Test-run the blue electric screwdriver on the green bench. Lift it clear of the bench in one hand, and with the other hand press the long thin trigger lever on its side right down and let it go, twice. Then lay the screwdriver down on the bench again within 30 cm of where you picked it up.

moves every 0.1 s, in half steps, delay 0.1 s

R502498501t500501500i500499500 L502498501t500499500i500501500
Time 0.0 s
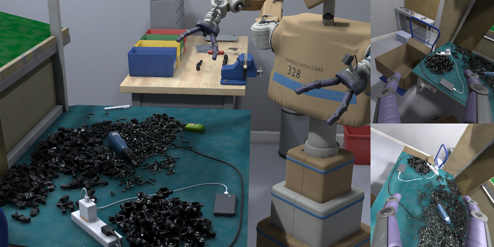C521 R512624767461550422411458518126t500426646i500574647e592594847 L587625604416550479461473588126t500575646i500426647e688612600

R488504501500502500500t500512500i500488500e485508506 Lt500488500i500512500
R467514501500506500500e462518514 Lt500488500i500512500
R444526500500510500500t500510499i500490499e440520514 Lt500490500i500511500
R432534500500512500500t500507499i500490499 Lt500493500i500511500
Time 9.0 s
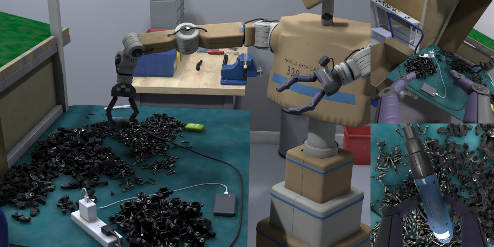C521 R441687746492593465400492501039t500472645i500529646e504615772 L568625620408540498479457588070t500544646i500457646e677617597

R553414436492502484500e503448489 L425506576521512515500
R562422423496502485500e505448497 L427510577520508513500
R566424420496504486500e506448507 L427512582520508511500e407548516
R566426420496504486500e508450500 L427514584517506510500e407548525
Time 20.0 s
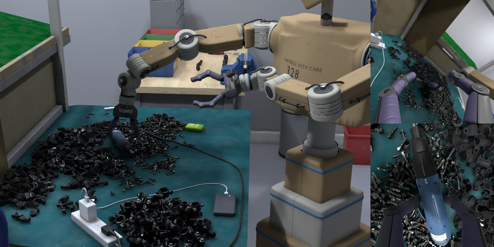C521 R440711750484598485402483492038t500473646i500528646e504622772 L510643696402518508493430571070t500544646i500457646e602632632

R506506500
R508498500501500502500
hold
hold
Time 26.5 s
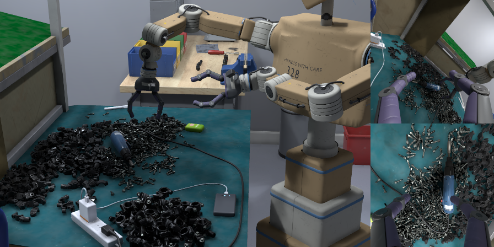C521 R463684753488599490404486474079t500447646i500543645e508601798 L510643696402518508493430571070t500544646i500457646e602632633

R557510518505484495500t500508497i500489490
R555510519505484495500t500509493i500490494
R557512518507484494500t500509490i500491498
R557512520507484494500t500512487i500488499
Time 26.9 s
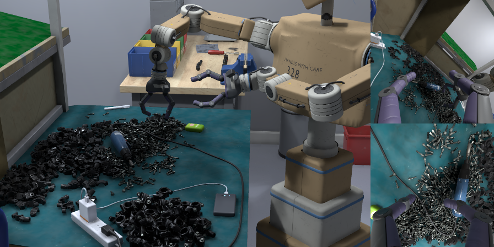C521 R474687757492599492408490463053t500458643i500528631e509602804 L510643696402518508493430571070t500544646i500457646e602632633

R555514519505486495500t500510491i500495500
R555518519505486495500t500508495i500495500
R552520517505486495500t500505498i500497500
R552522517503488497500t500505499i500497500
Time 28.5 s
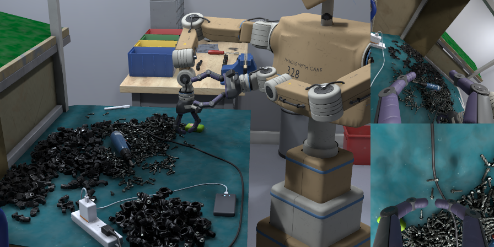C521 R502710767500600500419500441013t500484630i500514630e512613812 L510643696402518508493430571070t500544646i500457646e602632633

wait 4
R502496499
hold
R501496498
hold
hold
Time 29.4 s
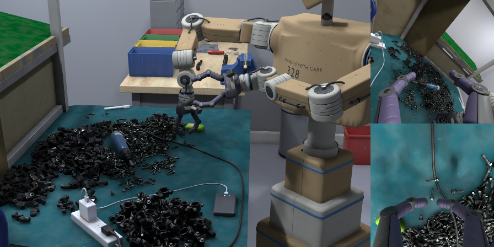C521 R502711767500600500419500441015t500483630i500516631e512613812 L510643696402518508493430571070t500544646i500457646e602632633

R502518506500502500500
R501538510
R500542508e498528494
R501532504
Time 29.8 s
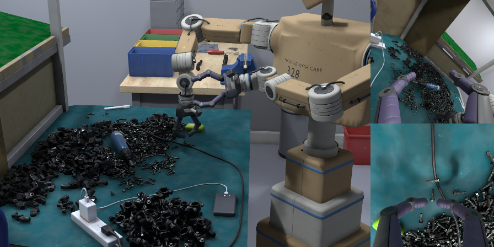C521 R502715768500600500419500442015t500483630i500516631e511615811 L510643696402518508493430571070t500544646i500457646e602632633

R502520501
R502512501
R502506499
hold
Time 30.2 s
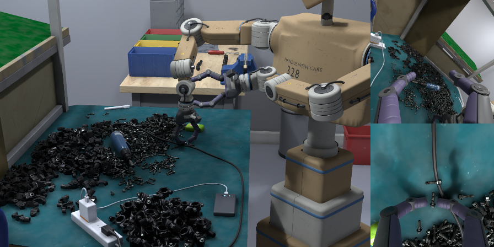C521 R501721769500600500419500442015t500483630i500516631e511618811 L510643696402518508493430571070t500544646i500457646e602632633

hold
R504500501i500501501
hold
Ri500502501
Rt500506499i500496501
hold
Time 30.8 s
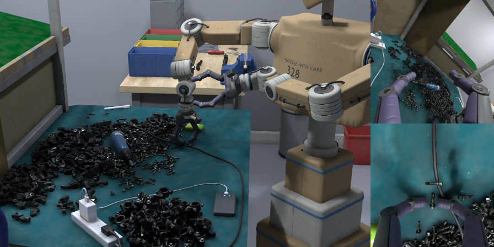C521 R501721768500600500419500442015t500483630i500515630e511618811 L510643696402518508493430571070t500544646i500457646e602632633

Rt500505500
Rt500503500i500500501
Rt500503500i500501500
Rt500503500
Rt500503500
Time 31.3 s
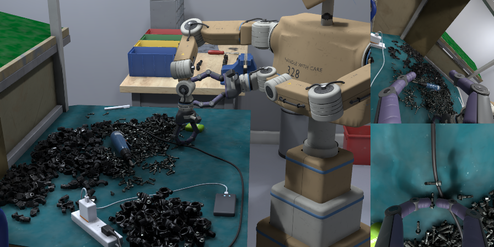C521 R501721768499600500419499442007t500490630i500514631e511618811 L510643696402518508493430571070t500544646i500457646e602632633

Rt500503500
Rt500503500
Rt500503500
Rt500503500
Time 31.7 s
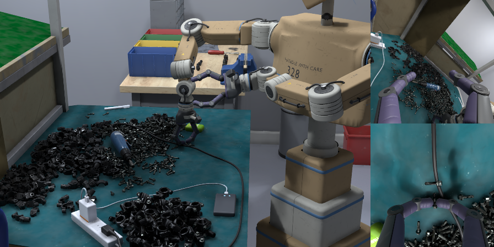C521 R501721768500600500419499442004t500494630i500515630e511618811 L510643696402518508493430571070t500544646i500457646e602632633

Rt500504500
Rt500499500
Rt500500499i500496499
Rt500501498i500494498
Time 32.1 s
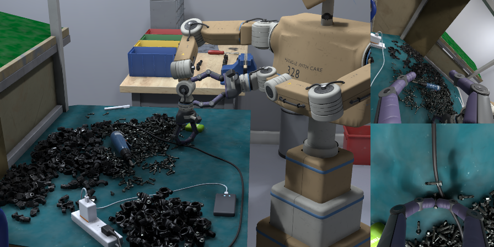C521 R501721768500600500419499442001t500497630i500515630e511618811 L510643696402518508493430571070t500544646i500457646e602632633

hold
Rt500502499
hold
hold
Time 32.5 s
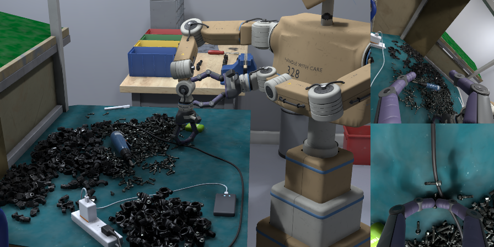C521 R501721768500600500419499442001t500497629i500514630e511618811 L510643696402518508493430571070t500544646i500457646e602632633

R505492503
R505484503
R504480501
R504478499500498500500
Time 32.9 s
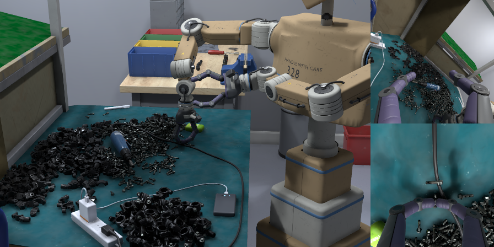C521 R501720769500600500419500442000t500497630i500514630e511618811 L510643696402518508493430571070t500544646i500457646e602632633

R502484499500488500500
R502492501500476500500
R501496504500468500500
R501496504500464500500
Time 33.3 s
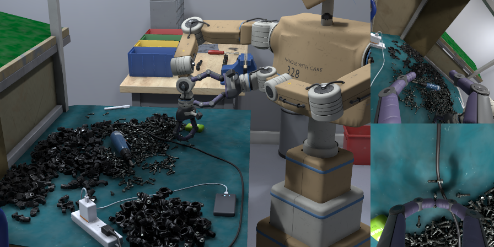C521 R501717769500600500424500435000t500497630i500513630e512617812 L510643696402518508493430571070t500544646i500457646e602632633

R502496506500462500500
R503496505500462500500
R503498505501464502500
R503498503501464502500
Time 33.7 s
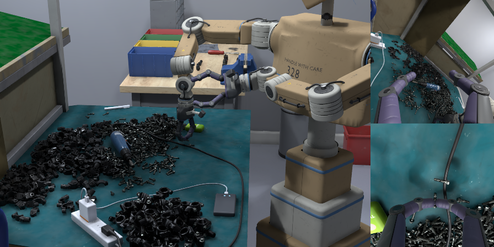C521 R501717770500600500444500417000t500497630i500513630e512617813 L510643696402518508493430571070t500544646i500457646e602632633

R503496503500462500500
R502496506500464500500
R502496506500464500500
R502498506500464500500e497492495
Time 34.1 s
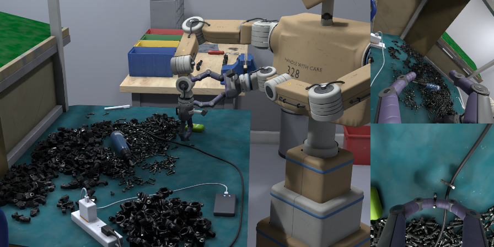C521 R501717771500600500467500406000t500497630i500513630e513617814 L510643696402518508493430571070t500544646i500457646e602632633

R503496503500462500500
R503496503501464502500
R503496503501468502500
R501498504500472500500e503510503
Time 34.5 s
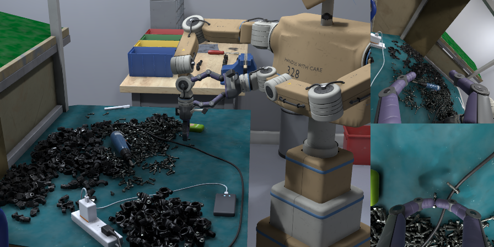C521 R501717772500600500493500400000t500497630i500513630e513616814 L510643696402518508493430571070t500544646i500457646e602632633

R501504502500482500500
R502510501
hold
R504500499
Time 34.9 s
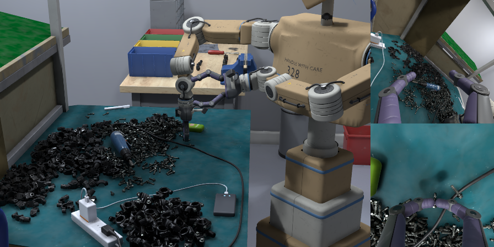C521 R501719772500600500506500400000t500497630i500513630e513617815 L510643696402518508493430571070t500544646i500457646e602632633

hold
hold
R502500501
R502504501
R502506499
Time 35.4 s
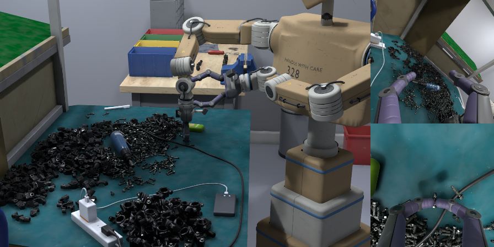C521 R501719772500600500506500400000t500497630i500513630e513618815 L510643696402518508493430571070t500544646i500457646e602632633

R502504499
hold
hold
hold
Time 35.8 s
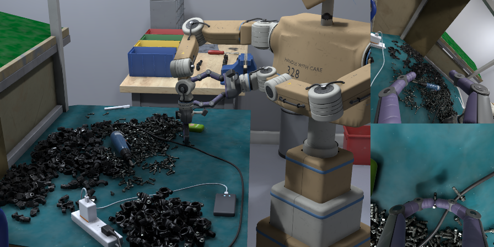C521 R501721772500600500506500400000t500496630i500513630e513618814 L510643696402518508493430571070t500544646i500457646e602632633

Rt500501499i500498499
Rt500500501i500499500
Rt500498500i500502500
Rt500495500i500505500
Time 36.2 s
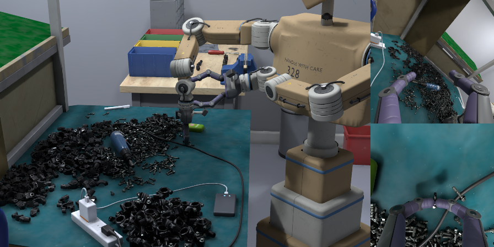C521 R501721772500600500506500400000t500496630i500513630e513618814 L510643696402518508493430571070t500544646i500457646e602632633

Rt500488500i500507500
Ri500502500
R504496499i500498500
hold
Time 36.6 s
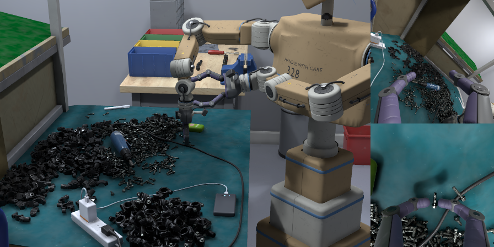C521 R501721772500600500506500400015t500486630i500519630e513618814 L510643696402518508493430571070t500544646i500457646e602632633

Rt500499500
Ri500500501
R502494499
R502488499
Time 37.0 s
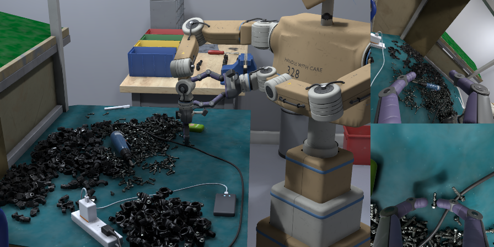C521 R501721772500600500506500400015t500484630i500516630e513618814 L510643696402518508493430571070t500544646i500457646e602632633

R502480499
R502470501
R506470498500492500500
R508480492500480500500
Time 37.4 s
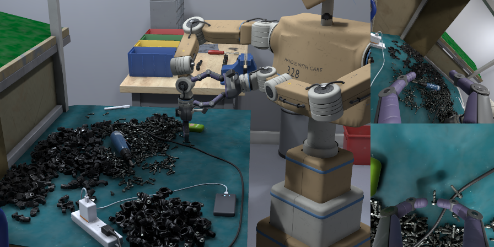C521 R501718772500600500506500400016t500484630i500516631e514617815 L510643696402518508493430571070t500544646i500457646e602632633

R510490485502470499500
R512494482502466499500
R510494483500466500500
R510492485500464500500
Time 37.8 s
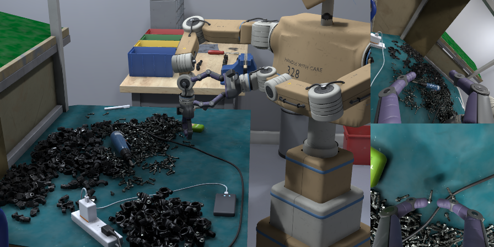C521 R503715770500600500524500403016t500484630i500516631e513616814 L510643696402518508493430571070t500544646i500457646e602632633

R512492484500464500500
R512494484500466500500
R512494484500464500500
R510492485500464500500
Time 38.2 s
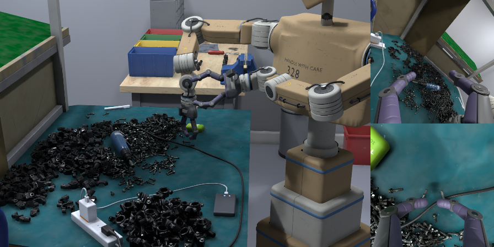C521 R504714767500600500547500412016t500484630i500516631e511616811 L510643696402518508493430571070t500544646i500457646e602632633

R510492485500464500500
R512492484500466500500
R512494484500468500500
R509494485500472500500e492490486
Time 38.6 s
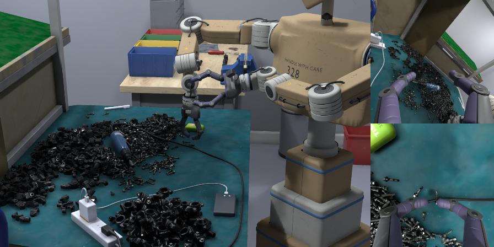C521 R506714764500600500568500427016t500484630i500516631e510616809 L510643696402518508493430571070t500544646i500457646e602632633

R506494490500482500500
R505494497501492502500
hold
R502498501500500500500
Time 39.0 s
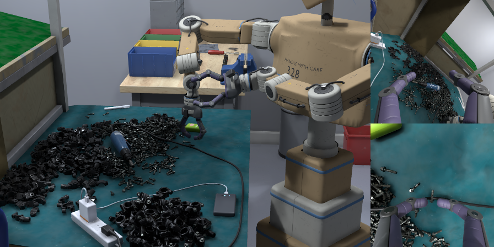C521 R507713762500600500578500437016t500484630i500516631e509615807 L510643696402518508493430571070t500544646i500457646e602632633

R502498499
hold
R502504499
R502520499500504500500
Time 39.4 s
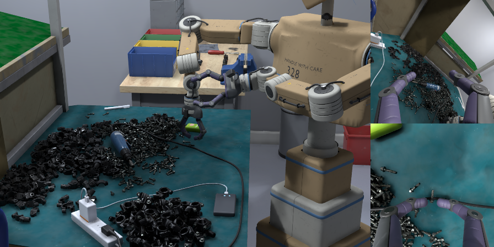C521 R507713762500600500578500437016t500484630i500516631e509615807 L510643696402518508493430571070t500544646i500457646e602632633

R502530499
R504528499
R502518499
R502510499
